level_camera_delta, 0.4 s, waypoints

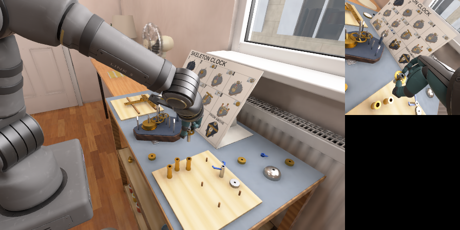R 53 314 440, -12 99 10, 63 0 77, 15, tips 14 19 91, 14 57 92, 5 37 57. Base. Camera 428, 0 50 87, 100 -1 0

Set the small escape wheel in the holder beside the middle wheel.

R430486666500485500497t500501499i500498499m500500500
